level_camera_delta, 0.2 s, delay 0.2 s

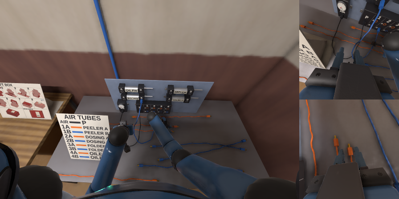R 157 847 379, 63 78 -4, -7 0 -100, 31. L -136 639 303, -6 82 57, 100 0 10, 31. Base. Camera 1638, 0 78 62, 100 0 0

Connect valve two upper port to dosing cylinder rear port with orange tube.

R503521499500499498500 L500500500500500500500 B500500500
